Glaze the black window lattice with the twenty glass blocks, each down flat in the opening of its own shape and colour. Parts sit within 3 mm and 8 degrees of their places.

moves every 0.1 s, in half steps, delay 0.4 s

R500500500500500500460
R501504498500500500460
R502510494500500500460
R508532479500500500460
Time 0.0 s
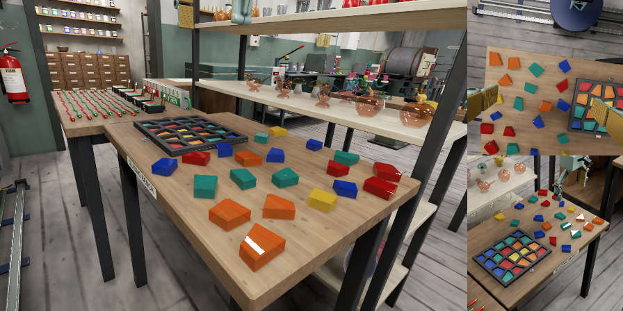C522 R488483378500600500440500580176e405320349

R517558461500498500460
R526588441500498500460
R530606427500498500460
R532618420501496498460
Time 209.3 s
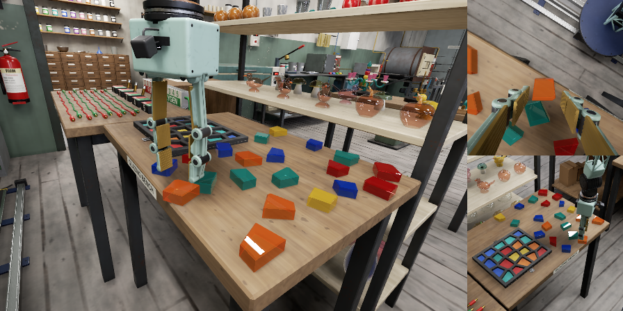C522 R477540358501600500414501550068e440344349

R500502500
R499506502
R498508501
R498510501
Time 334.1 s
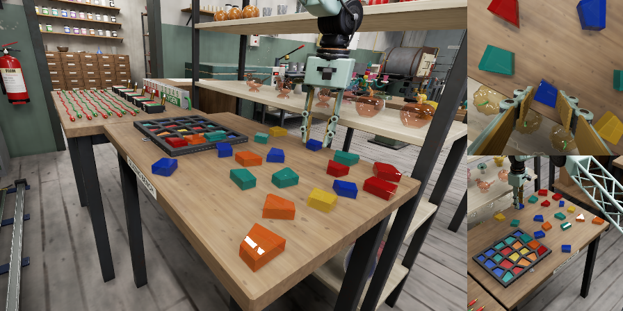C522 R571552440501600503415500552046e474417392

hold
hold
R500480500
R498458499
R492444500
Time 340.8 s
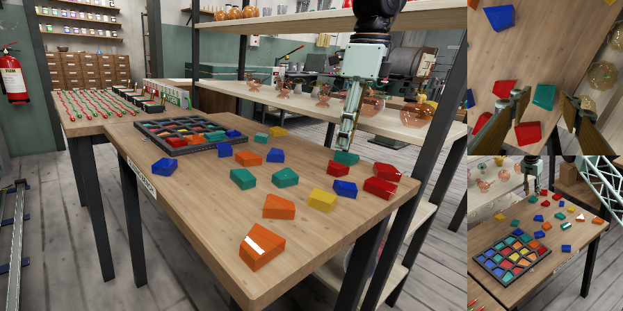C522 R583544416500600500556500583061e479416378

R501534498
R500524500500500500495
R500516500
R500508500
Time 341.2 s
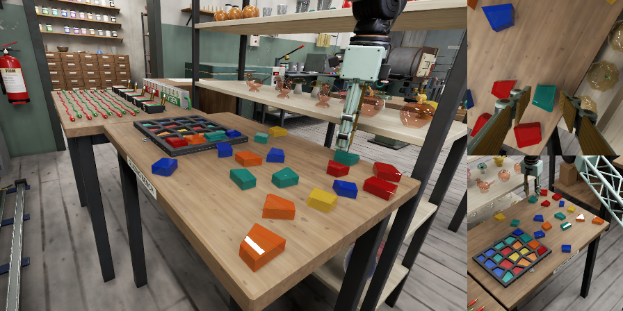C522 R583547416500600500555500583061e480419378

hold
hold
R500500500500500500485
hold
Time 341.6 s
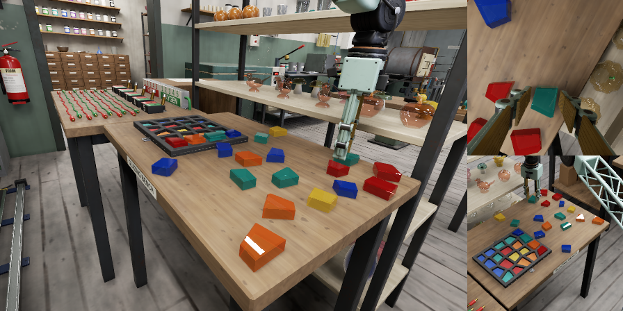C522 R583552416500600500555500583056e481422379

hold
hold
hold
R500502500500500500490
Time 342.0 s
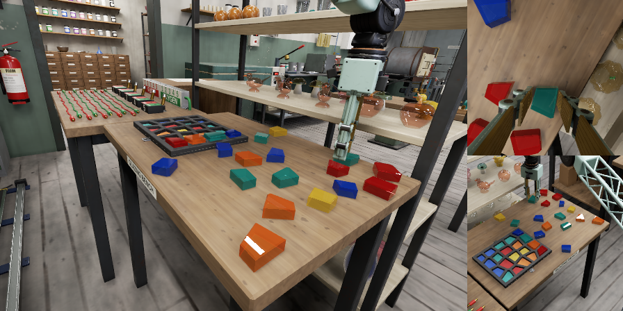C522 R583552416500600500555500583049e481422379

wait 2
R500480500
R499458502
R495442503500496500500
R486450507500486500500
R464466517500466500500
R443478528500446500500
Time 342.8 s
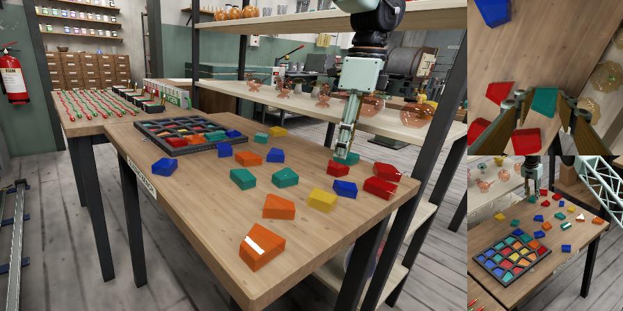C522 R583548416500600500555500583048e480419378

R422488537498428501500
R408494543498414501500
R403496546499410504500
R405496545499412504500
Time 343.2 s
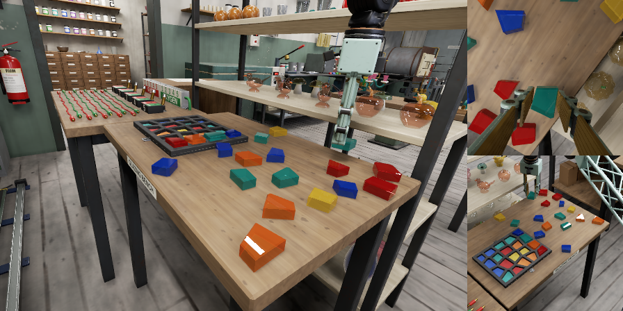C522 R576541420501600501534499594048e475407380

R405498545499410504500
R403500544499408504500
R403498546499408504500
R405498547499408504500
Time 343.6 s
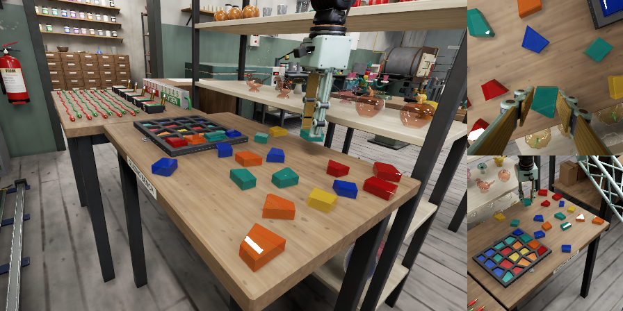C522 R556540429502600500469500595048e465391387

R403498546499408504500
R402498548499406504500
R403498546499408504500
R403498546499408504500
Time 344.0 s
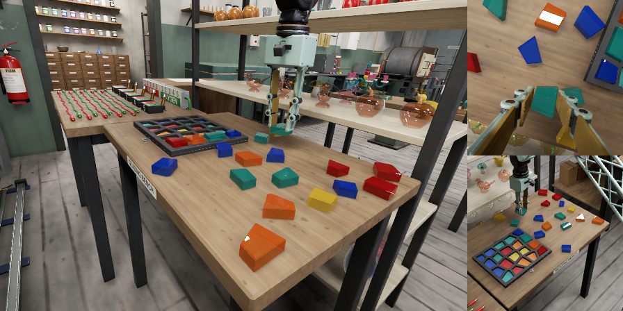C522 R535540439502600500415501553048e455381394

R405502545499410504500
R412506543499416502500
R424512537501426502500
R440516530501444504500
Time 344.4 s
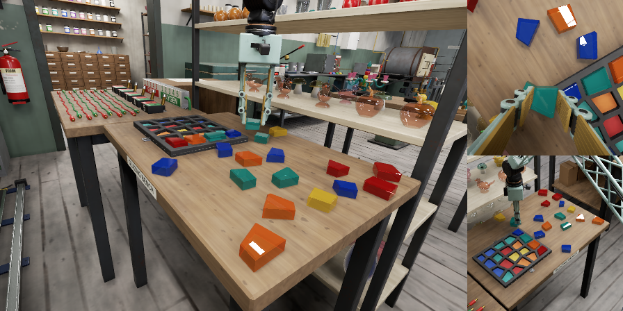C522 R511540451501600500403501477048e444373402

R462520519501462504500
R481520509501480504500
R493516504501492502500
R498508501
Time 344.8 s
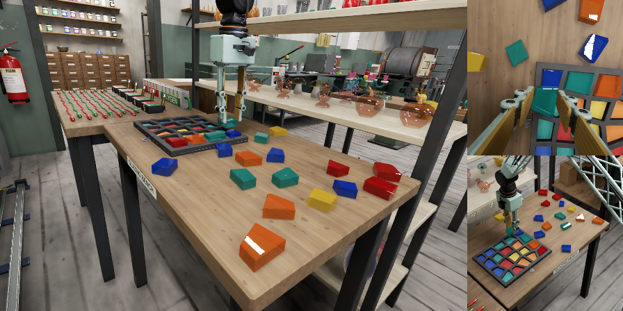C522 R496543459501600500425500434048e436370409

hold
hold
hold
R500510500
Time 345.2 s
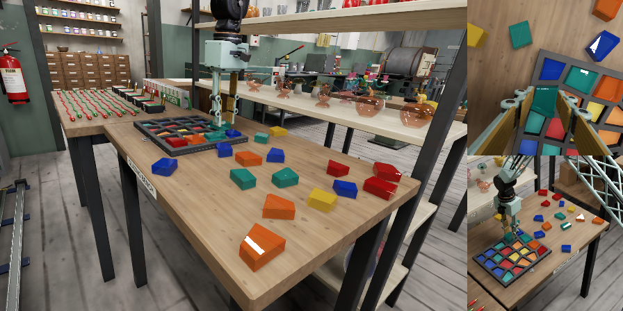C522 R494546459500600500430500429048e436372410

R500520500
R499522502
R500514500
R501510498
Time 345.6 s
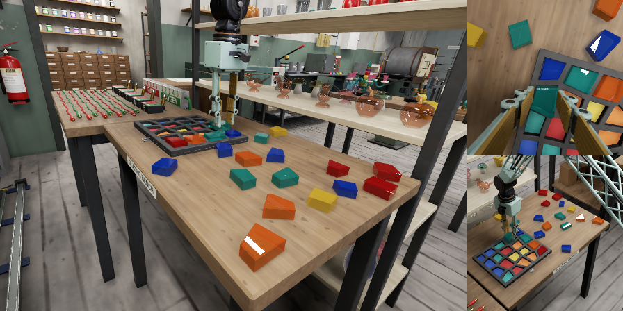C522 R494547459500600500430500429048e436372411

hold
R500500500
hold
R500502500500498500510
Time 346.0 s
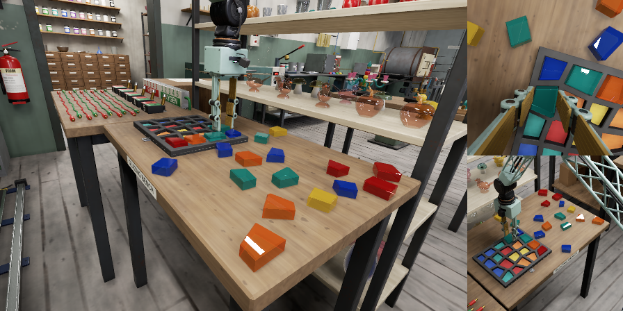C522 R494550459499600500429500429049e437374412

R500502500501498498508
hold
hold
R500496500
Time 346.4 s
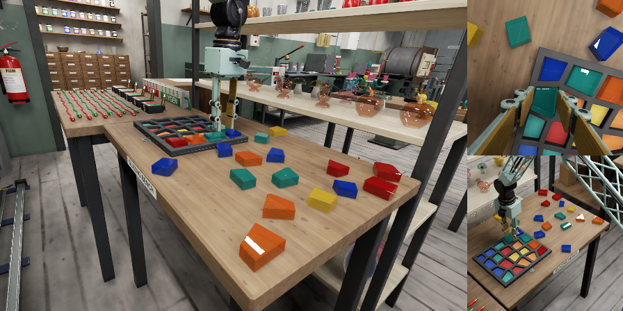C522 R494550459500600500430500429048e437374412

R500484500
R500470500500502500500
R503464495500506500500
R509468484499512502497
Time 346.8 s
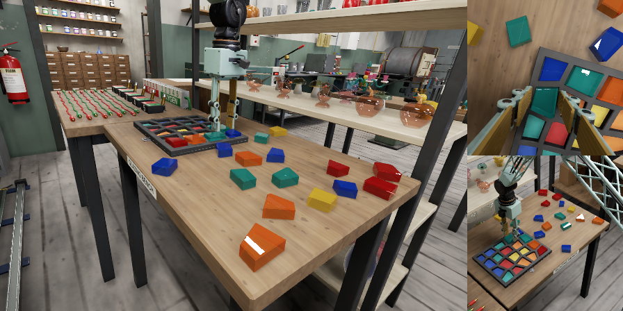C522 R494551459500600500430500429056e437374412

R524478459499532502500
R539486432500554500500
R553492404500576500500
R563498389500590500500
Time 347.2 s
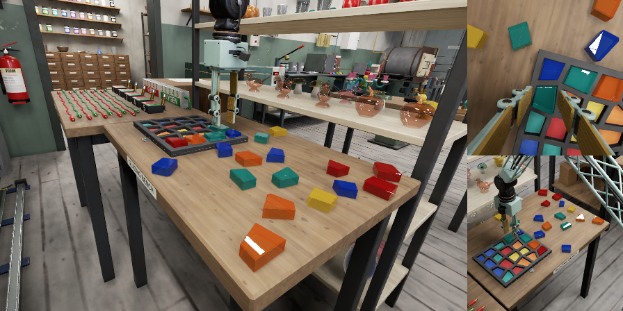C522 R495543457500600500425500434056e435370409

R568502379499596502500
R566500377499596502500
R568500377498596499500
R568500379496596499500
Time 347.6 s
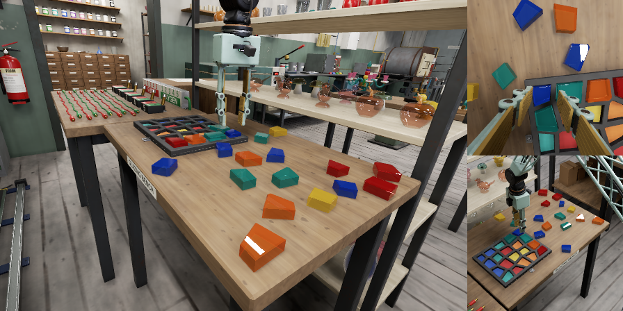C522 R507542436500600501401500487053e442367397

R567502381496596499500
R568500379496596499500
R566500377496596499500
R566502377496596499500
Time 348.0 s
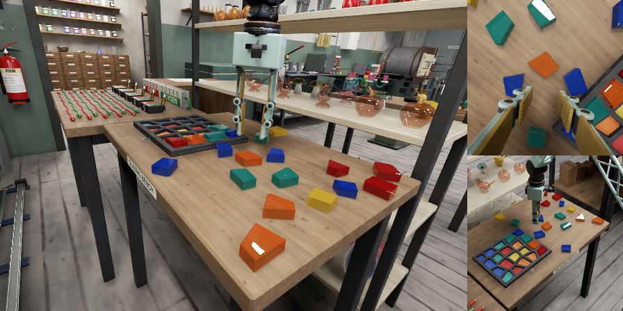C522 R519542413499600501413499549053e452367379

R568502379496594499500
R567500381496594499500
R563502390497588497500
R553504402497578497500
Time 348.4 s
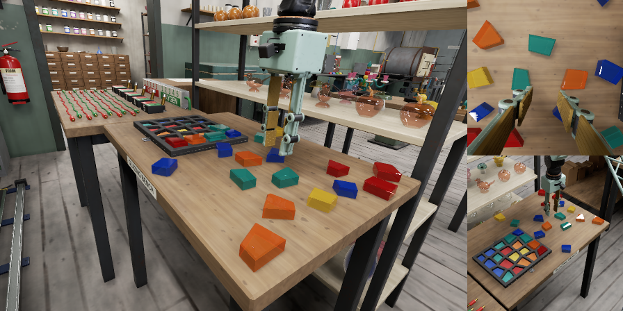C522 R535542383499600501476499597053e460369363

R543506425497560497500
R531508446497542497500
R517508469497524497500
R508508486499512498500
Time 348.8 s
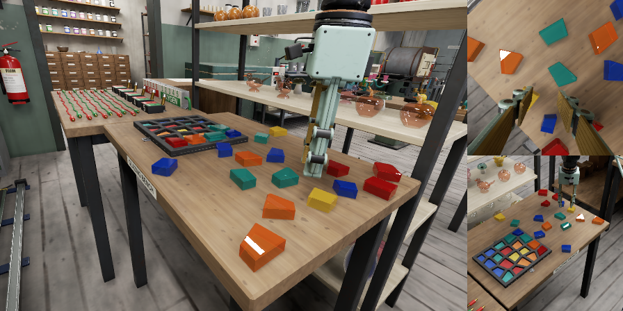C522 R546542362499600501533499595053e466373347

hold
R500502500498500499500
R499500502
hold
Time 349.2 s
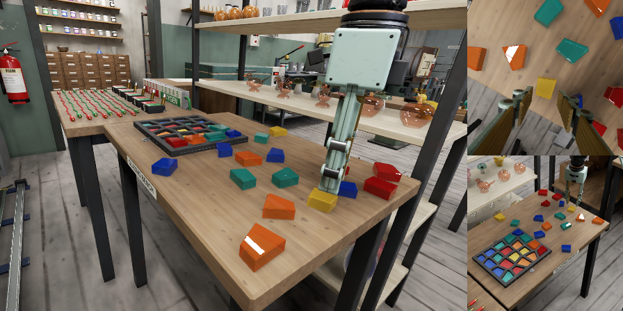C522 R551544354500600501553499585053e469376342

R500504500
R499516502
R501530502500498500500
R501536502
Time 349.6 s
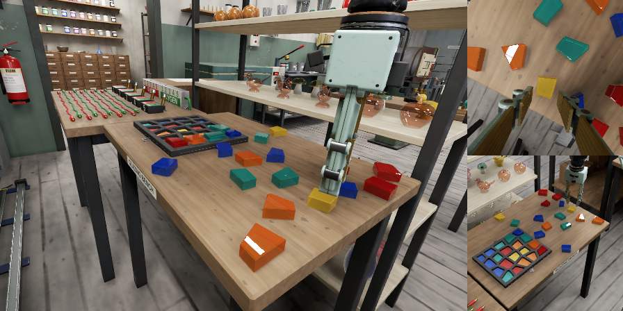C522 R551544354500600500553500585053e469376343

R501530502500498500496
R500520500
R500512500
hold
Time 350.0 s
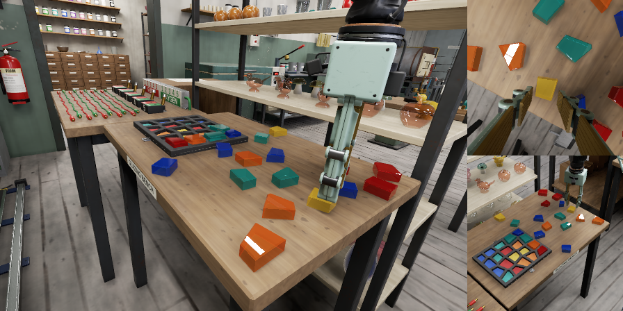C522 R551550354499600500552500585053e471379343

hold
hold
R500500500501500498485
hold
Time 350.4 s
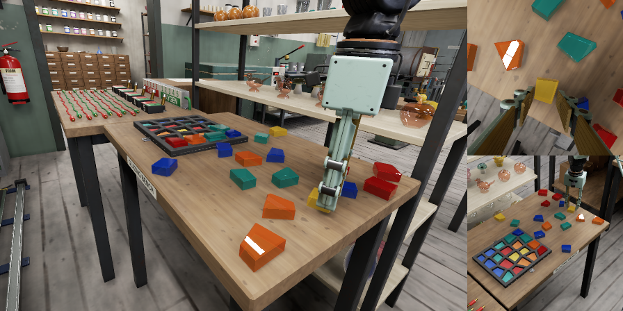C522 R551553354500600500552500586049e472381343

hold
hold
R500500500500500500491
hold
hold
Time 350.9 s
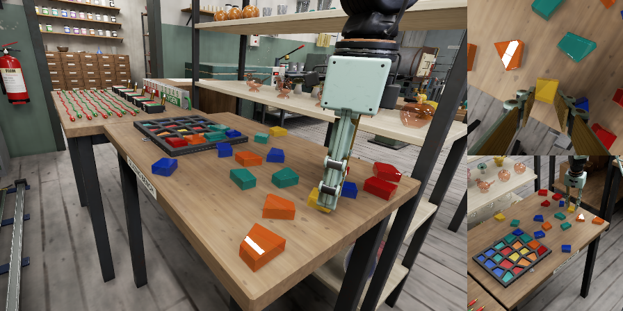C522 R551553354500600500552500586041e472381343

R500478500
R499458502
R495446505499496502500
R489454511499490502500
R469468531499472502500
R449480552500454500500
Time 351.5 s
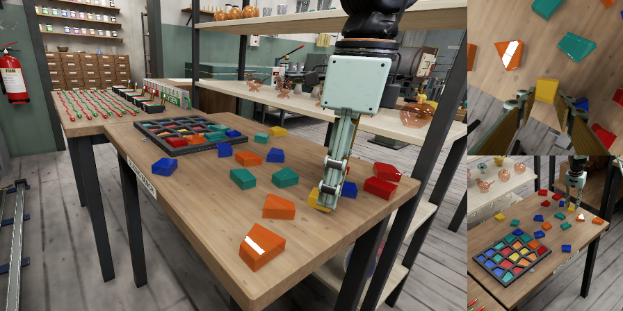C522 R551550354501600500552499586041e470378343

R430490574498438499500
R417494585498426501500
R411498592499420504500
R409500592501420504500
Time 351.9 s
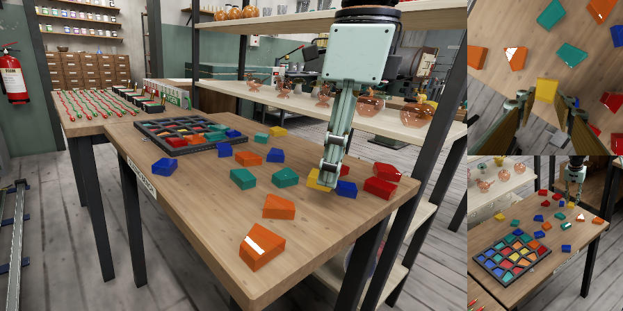C522 R546541359500600501538499592041e464370347

R411500592501420504500
R411500592501420504500
R411500594501420504500
R411498592501420504500
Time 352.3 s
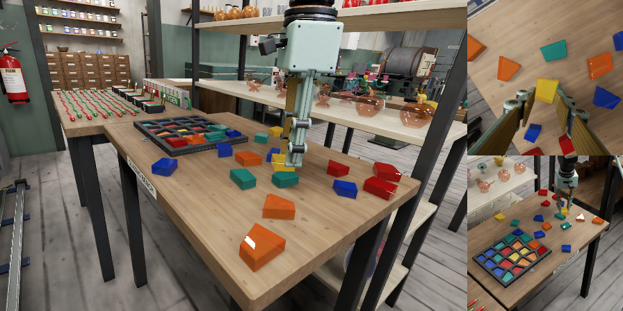C522 R527540380502600499476501597041e455363360

R409500592501420504500
R411500592501418504500
R411500594501418504500
R411500594501420504500
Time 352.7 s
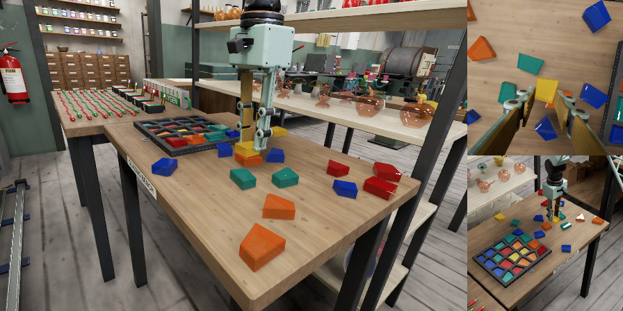C522 R507540400502600499425502566041e446358375

R411500592503420505500
R412502590503420505500
R419506584503428503500
R428510576501436502500
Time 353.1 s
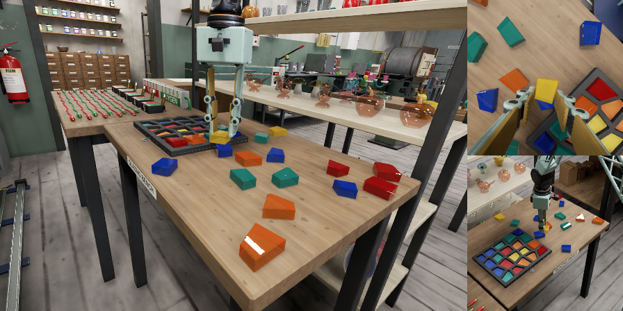C522 R491540418502600499402502518041e435355389

R445516560501448502500
R461522543501464502500
R479522523503480503500
R491518512503490503500
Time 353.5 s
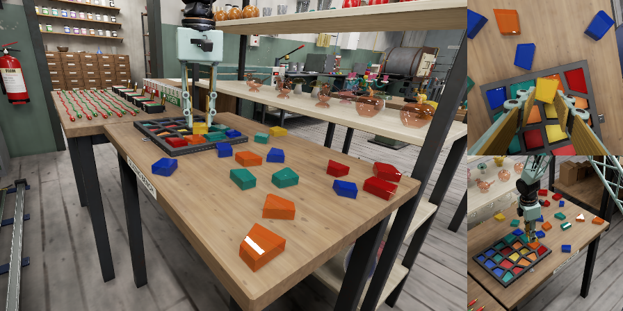C522 R473541437501600499407501462041e425354402

R497510503
hold
hold
hold
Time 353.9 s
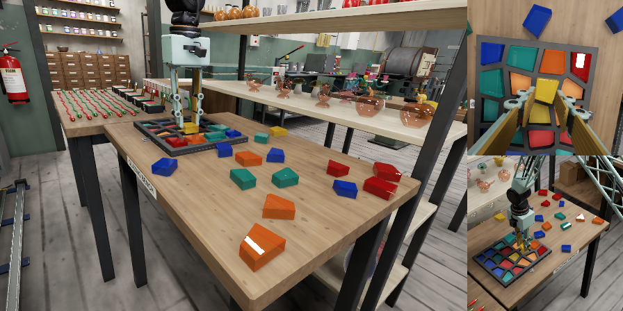C522 R465546445501600499419500441041e424357408

R499510502
R499520502
R499522502
R500516500
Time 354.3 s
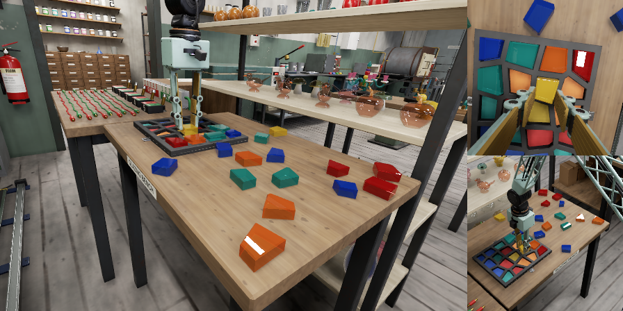C522 R465546445500600500420500440041e424358408

hold
hold
hold
R500502500500500500510
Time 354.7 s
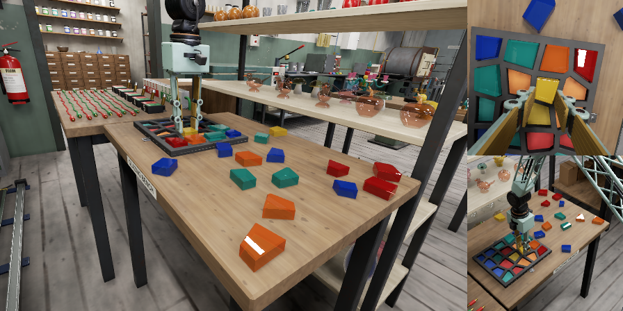C522 R465550446500600500420500440041e426361410

R500502500500500500508
hold
hold
R498490499
R500476500
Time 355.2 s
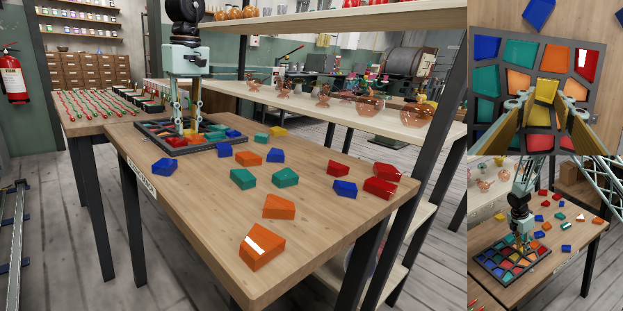C522 R465551446500600500420500440051e426361410

R502466499500504500500
R506466493500508500500
R519474482500522500515
R538480465500544500500
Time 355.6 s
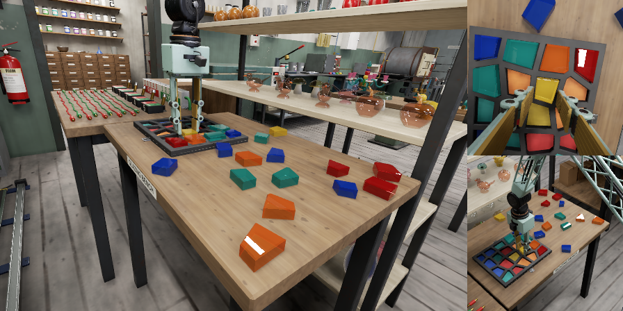C522 R465547446500600500420500441050e425359409

R560490446499566502500
R574498431499584502500
R583500423500594500500
R588502420498596499500
